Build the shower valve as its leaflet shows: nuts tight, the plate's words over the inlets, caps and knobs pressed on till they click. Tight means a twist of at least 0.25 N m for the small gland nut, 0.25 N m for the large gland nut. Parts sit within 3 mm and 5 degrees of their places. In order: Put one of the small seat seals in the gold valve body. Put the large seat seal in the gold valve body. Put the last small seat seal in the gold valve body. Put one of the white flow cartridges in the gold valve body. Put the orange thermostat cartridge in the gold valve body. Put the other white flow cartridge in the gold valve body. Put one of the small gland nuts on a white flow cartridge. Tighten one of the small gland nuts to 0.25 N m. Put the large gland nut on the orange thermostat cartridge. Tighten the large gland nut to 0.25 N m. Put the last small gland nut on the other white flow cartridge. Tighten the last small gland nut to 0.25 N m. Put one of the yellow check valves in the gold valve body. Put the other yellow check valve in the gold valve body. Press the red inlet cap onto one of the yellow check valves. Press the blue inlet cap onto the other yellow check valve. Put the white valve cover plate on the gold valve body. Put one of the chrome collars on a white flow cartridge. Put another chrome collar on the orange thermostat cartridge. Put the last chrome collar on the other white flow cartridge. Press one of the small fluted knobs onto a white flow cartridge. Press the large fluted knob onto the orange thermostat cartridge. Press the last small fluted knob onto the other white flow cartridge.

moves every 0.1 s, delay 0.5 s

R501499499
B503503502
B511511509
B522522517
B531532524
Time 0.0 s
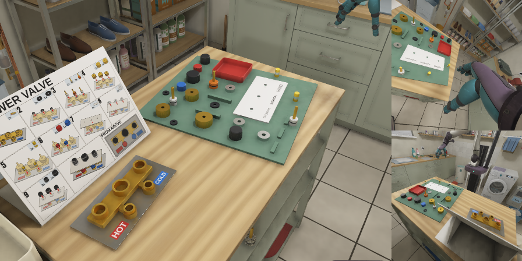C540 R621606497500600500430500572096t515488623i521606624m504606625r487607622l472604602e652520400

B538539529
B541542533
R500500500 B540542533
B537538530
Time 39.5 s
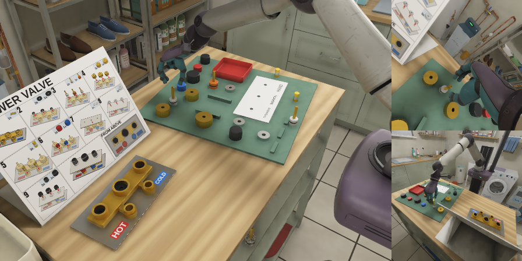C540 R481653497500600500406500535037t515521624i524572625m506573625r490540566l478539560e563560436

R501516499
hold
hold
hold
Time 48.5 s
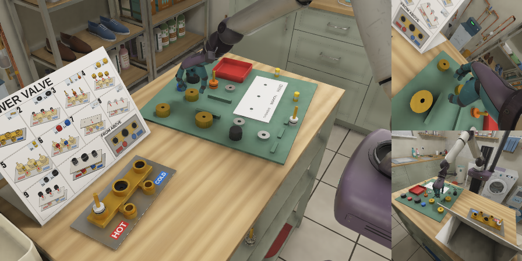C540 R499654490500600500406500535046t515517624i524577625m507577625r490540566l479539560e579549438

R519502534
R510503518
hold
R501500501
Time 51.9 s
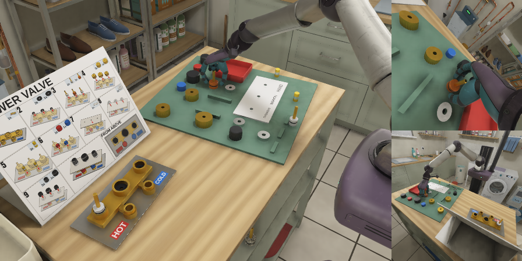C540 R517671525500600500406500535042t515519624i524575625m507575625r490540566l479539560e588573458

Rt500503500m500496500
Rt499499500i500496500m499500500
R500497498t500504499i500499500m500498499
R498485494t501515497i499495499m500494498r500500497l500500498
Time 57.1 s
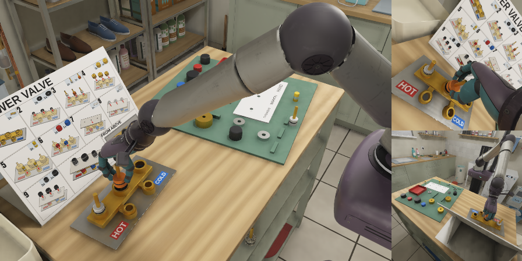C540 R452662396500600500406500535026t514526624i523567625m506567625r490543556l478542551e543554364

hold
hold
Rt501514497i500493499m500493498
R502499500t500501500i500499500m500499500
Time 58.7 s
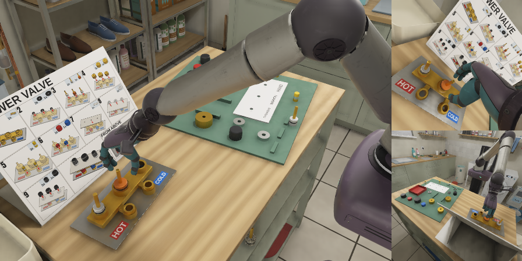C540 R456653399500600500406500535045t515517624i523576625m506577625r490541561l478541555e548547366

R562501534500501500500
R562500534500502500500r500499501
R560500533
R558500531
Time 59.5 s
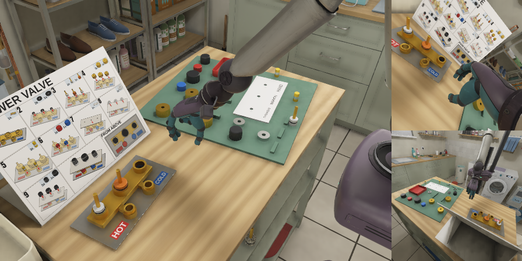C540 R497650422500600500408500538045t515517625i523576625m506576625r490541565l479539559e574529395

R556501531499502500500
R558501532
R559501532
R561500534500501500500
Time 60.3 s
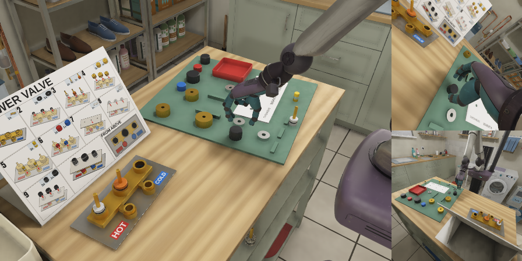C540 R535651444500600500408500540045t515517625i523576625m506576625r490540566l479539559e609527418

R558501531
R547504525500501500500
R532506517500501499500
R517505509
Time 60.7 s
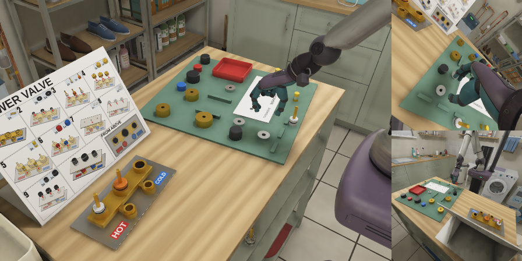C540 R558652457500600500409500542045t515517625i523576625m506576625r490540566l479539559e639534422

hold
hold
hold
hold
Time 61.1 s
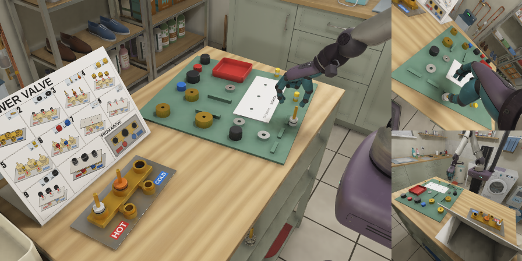C540 R576652467499600500409499542045t515517625i523576625m506576625r490540566l479539559e653540420

hold
R499500499
R498500499
hold
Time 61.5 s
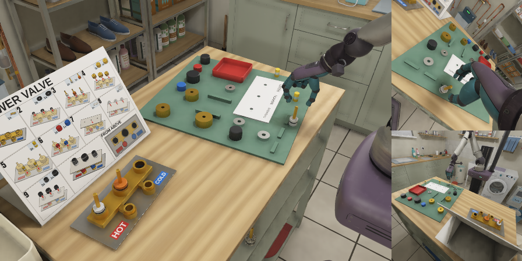C540 R580653469500600500410500543045t515517625i523576625m506576625r490540566l479539559e656541419

R499500499
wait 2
R501512499
R501524499
R501535499
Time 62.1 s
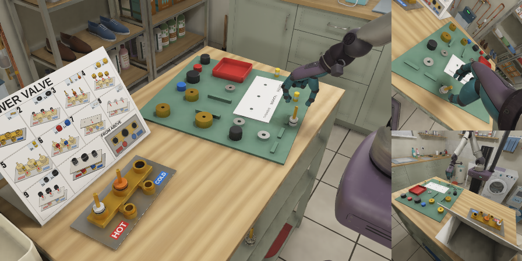C540 R580654469500600500410500543045t515517625i523576625m506576625r490540566l479539559e655541420

R500538500
R500535500
R500528500501500500500
R500516499
hold
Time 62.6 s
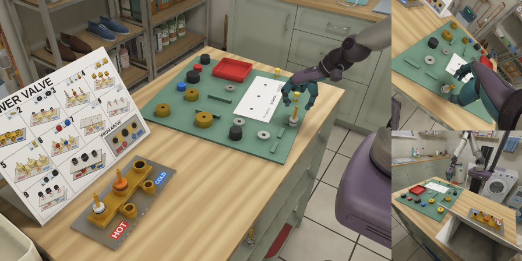C540 R580659469500600500410500543045t515517625i523576625m506576625r490540566l479539559e655543422

hold
hold
hold
R500500499t500506500i500495500m500495500
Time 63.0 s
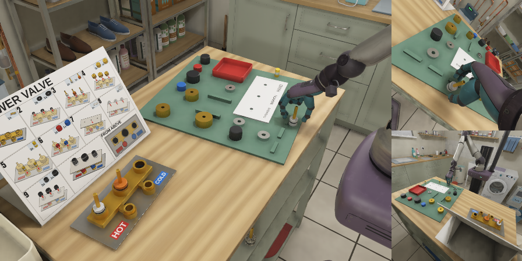C540 R580670469500600500410500543045t515517625i523576625m506576625r490540566l479539559e655550432

R500501499
Rm500495500
Rt500505500i500495500m500495500
R500500500t500504500m501495500
Rt500505500i500496500m501495500
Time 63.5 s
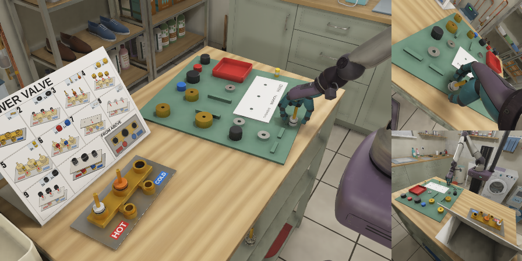C540 R580671469500600500410500543044t515517625i523576625m506576625r490540566l479539559e655551433

Rt500505500i500495500m500495500
Rt500505500m500495500
Rt500505500i500495500m500495500
Rt500500499i500495500m500500499
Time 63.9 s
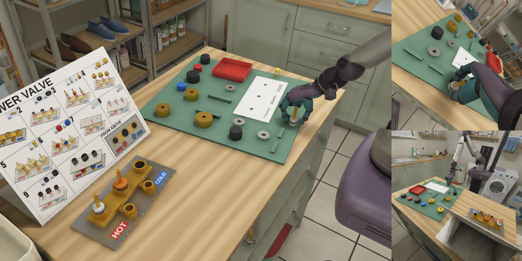C540 R580671469500600500410500543031t515524625i523570625m506569625r490540566l479539559e655551433

Rt500506499i500498500m500497499
R500497499t501516495i499495498m499493497r500501498l500500498
R498484497t502525492i499491497m499489496r500500497
R494471493t502520494i499492497m499491496l501500497
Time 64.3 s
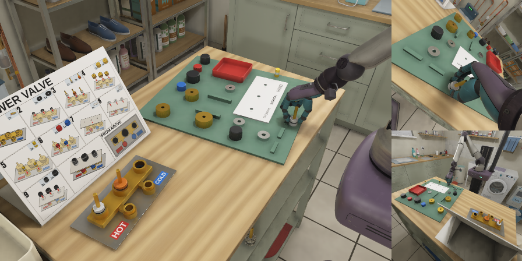C540 R580671469500600500410500543021t515528625i523564625m507564626r490540566l479539559e655551433

R482466483t502518494i499491497m500490496r500500497
R470471473r500500497l501501498
R458482463l500500498
R452491459r500500497l500500498
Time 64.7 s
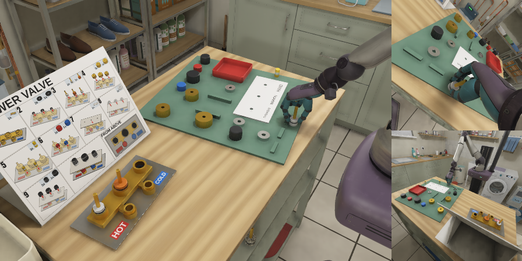C540 R580670469500600500410500543019t515530624i524564625m506564625r490540564l479540558e655550432

R448497459
R447499461r500501497l500501498
R444500465e433487501
R442500469e432490497
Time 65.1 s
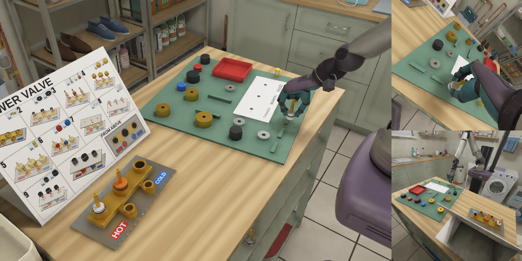C540 R571660461500600500410500543018t515530624i524563625m506563625r490540561l479540555e646540426

R440499473r499501499l500501498
R439499476
R437499477
R437499477t502521493i498490497m499489496r500501499
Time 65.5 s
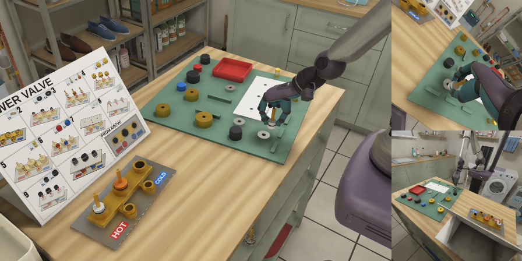C540 R555659449500600500410500543018t515530624i524563625m506563625r491540558l479540553e629534426

R437498477t502523492i498489496m499488495
R437498477t502525491i498488496m499487495r500501499
R437498478r500501499
R437499478i498488496
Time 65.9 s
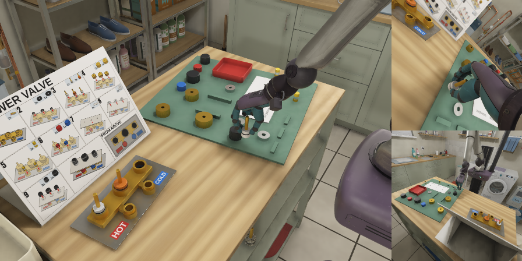C540 R534660440500600500410500543018t515530624i524563625m506563625r490541557l478542551e605531424

R438499478
R438499478
R438499478500500501500
R438499478
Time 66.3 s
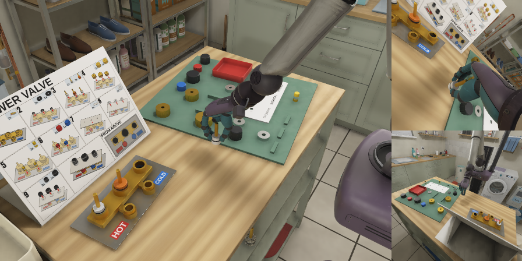C540 R509660431500600500410500543018t515530624i524563625m506563625r490542556l478542551e579532413

R438498478
R440498479e459537431
R451500482t502522492i498489496m500489495e468535446
R465503487t501518494i499491497m501491496e477529465
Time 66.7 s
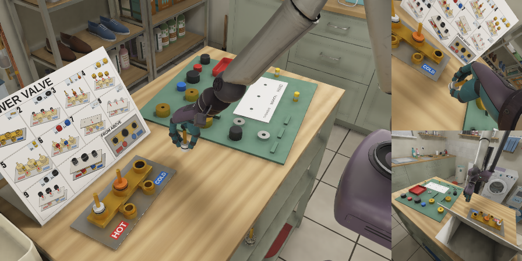C540 R490660425501600500410501543018t515530624i524563625m505563625r490543556l478542551e566535400

R482503494t501519494e488517484
Rt501518494e494508494
hold
hold
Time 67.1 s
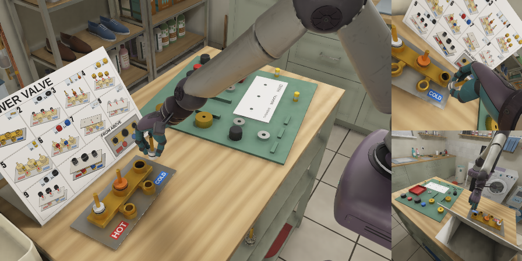C540 R468660418500600499410501543018t515530624i524563625m505563625r490543556l478542551e550545378

hold
hold
R501499500
R502501500
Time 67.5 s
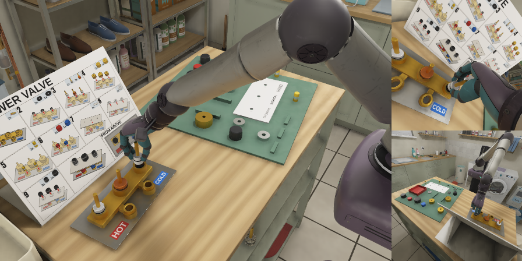C540 R461661415500600500410500543018t515530624i524563625m507563625r490543556l478542551e544552369

R502505501
R502509502
R502511502
R502510501
R502510500
R501507500
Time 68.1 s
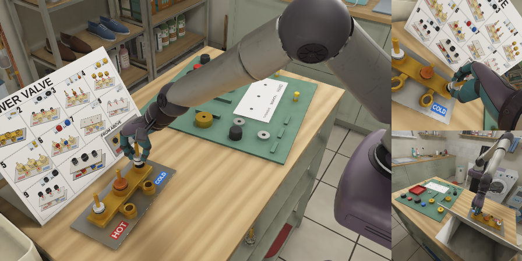C540 R461661415500600500410500543018t515530624i524563625m507563625r490543556l478542551e544552369

R501504500
hold
R502500500
hold
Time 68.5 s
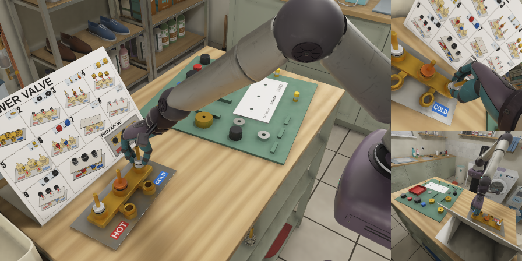C540 R462665415500600500410500543018t515530624i524563625m507563625r490543556l478542551e543553371

hold
Rt501510498i499496499m499495499
R501499500t500499500i500499500m500499500
Rt500498500i500502500m500502500
R502498502t500496500i500504500m501504500
R507491511t500491500i500511500m500512500r500499502l500499501
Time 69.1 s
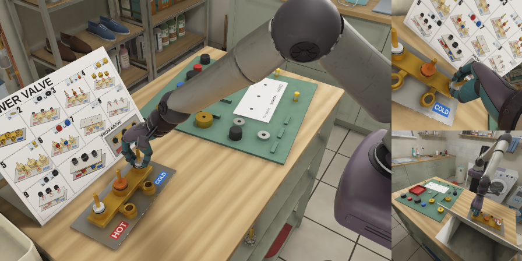C540 R461667415500600500410500543018t515530624i524563625m507563625r490543556l478542551e542554372

R512484523t500481499i500519500m500520500r500497503l501497503
R520485540t500485500m499517500r500498506l500498505
R526492552500500500500m499509500r500499504
R528498561r500500503l500500502
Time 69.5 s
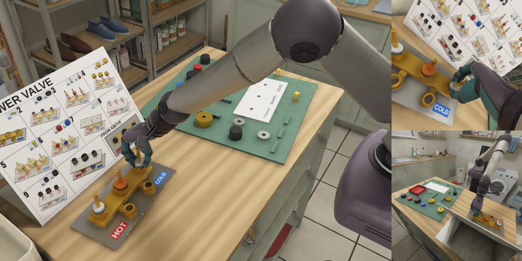C540 R461667415500600500410500543022t515527625i524564625m507564625r490543556l478542551e542554372

R526499564i499501500r500500502l501500502
R521499566r500500502
R516499567r500500502
R509500568r500500502l500500502
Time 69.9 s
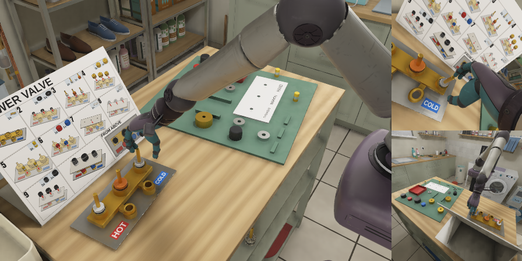C540 R466663424500600500410500543057t515511624i524582625m507583625r490540560l478539555e544550378

R503499569r500500502
R498499569r500500502l500500502e491528529
R496500566
R495503554
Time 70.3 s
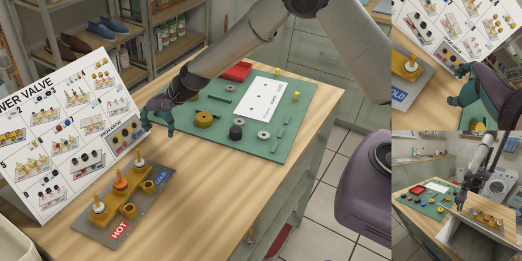C540 R474663446500600500410500543060t515509625i523584625m506584625r490540563l479539557e550547399

R497505539
R499504522
hold
hold
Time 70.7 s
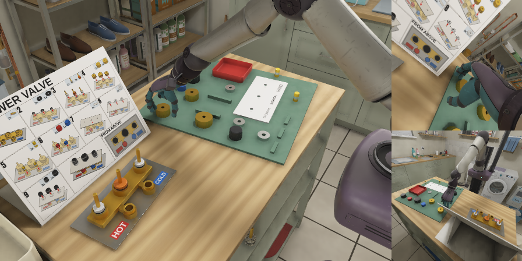C540 R474663471500600500410500543060t515509625i523584625m506584625r490540565l479539559e550554412

hold
hold
hold
hold
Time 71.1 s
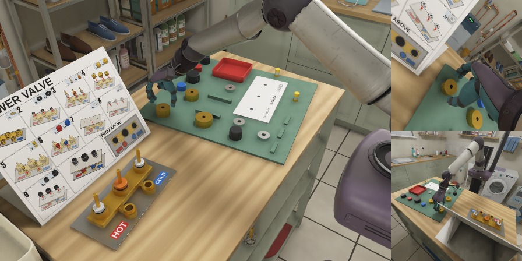C540 R472664484500600500410500543060t515509625i523584625m506584625r490540566l479539559e547563420

R502499500
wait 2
R501507499
R500515499
R500520499
R500516499
R501510499
hold
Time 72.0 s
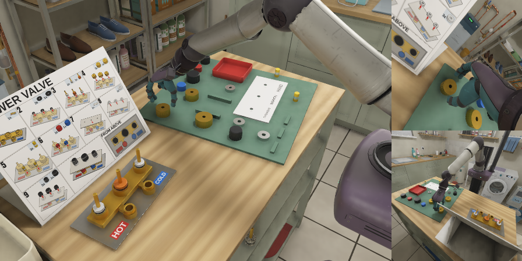C540 R473664484500600500410500543060t515509625i523584625m506584625r490540566l479539559e547563420

hold
hold
R501500500t500504500i500495500m500495500
R501501500
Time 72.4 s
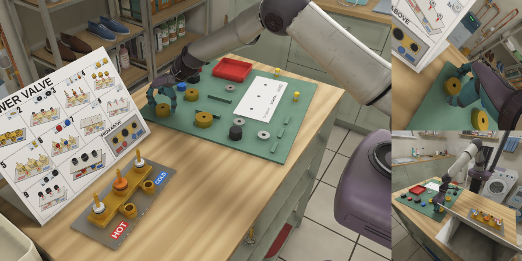C540 R472671484500600500410500543060t515509625i523584625m506584625r490540566l479539559e546566422

Rt500504500i500495500m500495500
Rt500504500i500495500m500495500
Rt500504500i500495500m500495500
Rt500504500i500495500m500495500
Rt500504500i500501500m500495500
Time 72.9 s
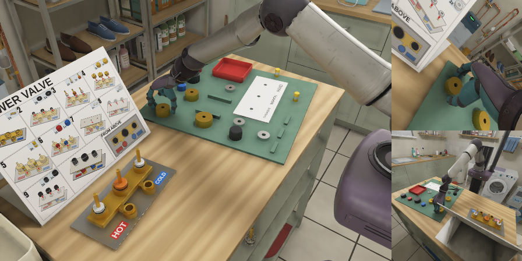C540 R472671483500600500410500543056t515511625i523581625m506581625r490540566l479539559e546566422

Rt500500499m500495500
Rt501513498i500494499m500494498r500500499l500500499
R502497500t502527494i499486498m500488496r500500497l501500497
R502483500t503538488i498481496m500483493
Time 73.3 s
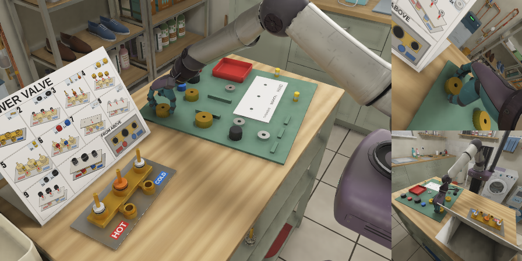C540 R472672484500600500410500543045t515516625i523576625m506575625r490540566l479539559e546567422

R501466499i498483496r500500497
R499451494t503537487i498481495m499481493r500500497l501500498
R497448487500499500500t503536488l501500498
R495456478500492500500i498480495r500500497l500500498
R492468470500485500500r500500497l500500498e507483489
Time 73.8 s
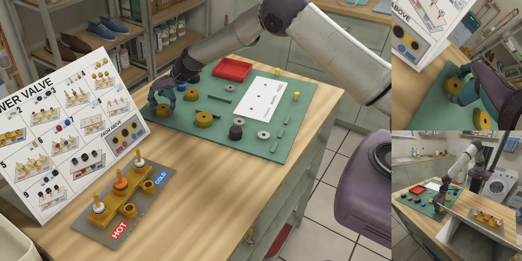C540 R472672483500600500410500543040t516518624i524574625m506573625r490540564l479539558e547566422

R490482461500479500500
R488490454500477500500r500501498l500501498
R486494448500476500500
R486495447499475500500
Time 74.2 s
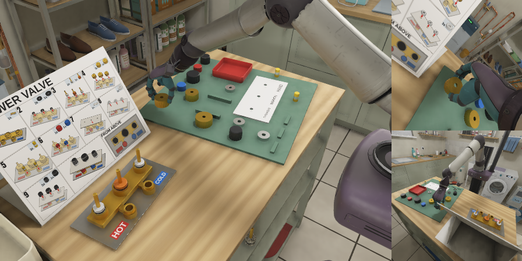C540 R472658482500600500410500543039t516519624i524574625m506573625r490540561l479539555e548559417

R485495446499475500500r499501499l500501499
R486495447499476500500
R485496446500476500500e495500492
R486496446500476500500r500501499l500501499e493502491
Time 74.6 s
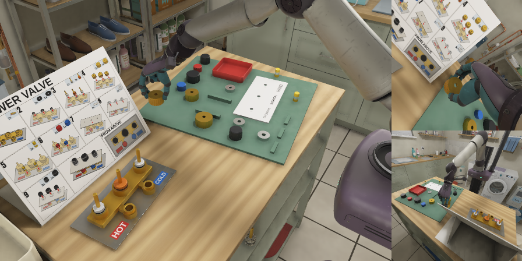C540 R468650470500600501403500523039t515519624i524574625m506572625r491540558l479539553e551553414

R486496446500476500500e491504491
R486496447499476500500e491506492
R486496447499476500500
R486496447499476500500
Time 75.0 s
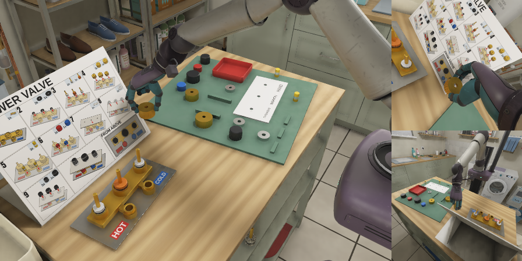C540 R462649449500600500400500490039t515519624i524574625m506572625r490542557l478541552e552551412

R486495447500476500500
R486495447500476500500
R486496447500475500500
R486496446499476501500
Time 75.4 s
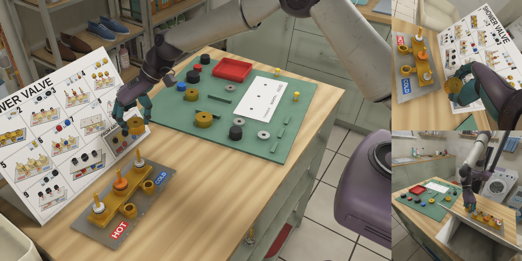C540 R458648432500600501406500465039t515519624i524574625m506572625r490542556l478542551e550552409

R486496447499476500500
R486495447500476500500
R486495447500476500500e478527480
R487496449500477500500e478529479
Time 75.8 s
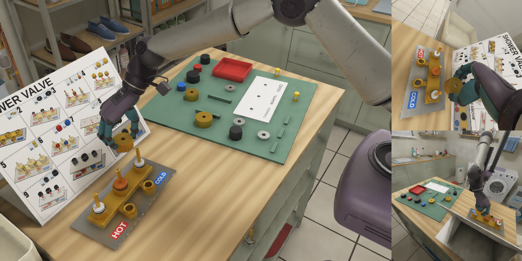C540 R452647413500600501420501440039t515519624i524574625m506572625r490542556l478542551e546555406

R490500458499481500500e481529482
R493503470499486500500
R497503484
hold
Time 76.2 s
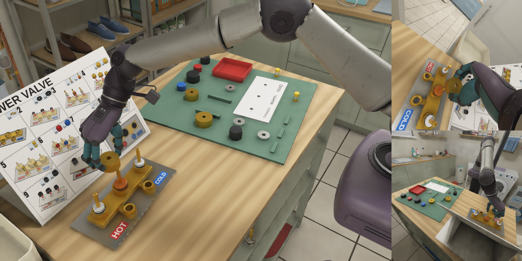C540 R446646392500600501444501417039t515519624i524574625m506572625r490542556l478542551e538563400

hold
R502498500500500501500
hold
hold
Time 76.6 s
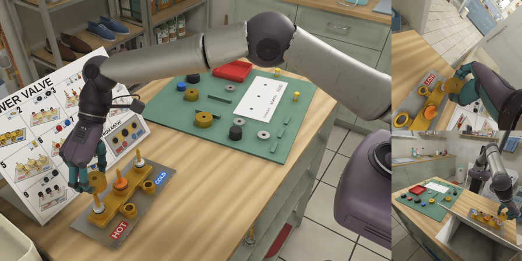C540 R442647378500600500464500407039t515519624i524574625m506572625r490542556l478542551e533571395

R501503501
R501508501
R501513501
R502516501
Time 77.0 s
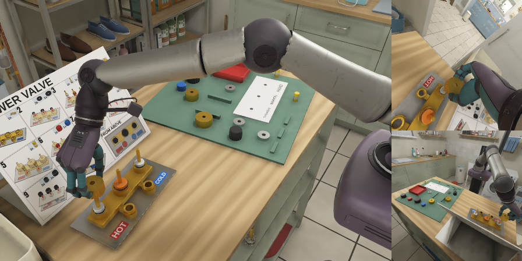C540 R442647377500600500465500406039t515519624i524574625m506572625r490542556l478542551e533572394

R502522501
R502526500
R502529500
R502528500t502536488r500501499
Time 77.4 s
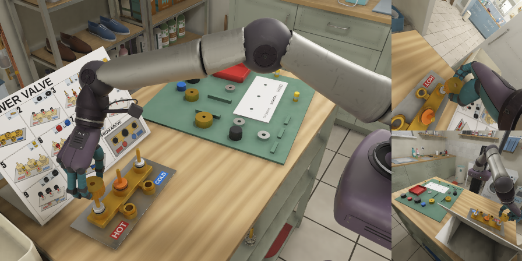C540 R442648378500600500465500406039t515519624i524574625m506572625r490542556l478542551e533572395

R502522500
R502515500
R501507500
hold
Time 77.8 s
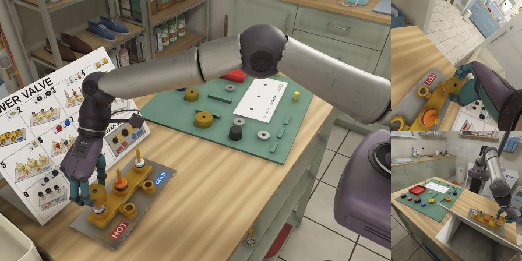C540 R442656378500600500465500406039t515519624i524574625m506572625r490542556l478542551e531575395

hold
hold
R502500501500514500500
R502500501500529500500
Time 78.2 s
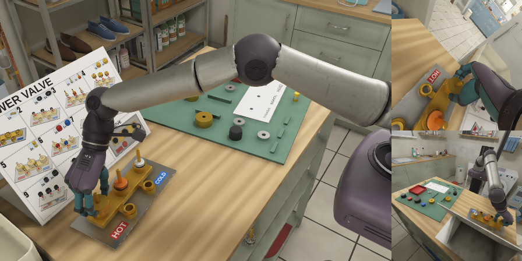C540 R442665378500600500465500406039t514519624i524574625m506573625r490543556l478542551e530580396

R502500501500546500500
R502500500500557500500e516454472
R502500500501563500500
R502501501501564500500
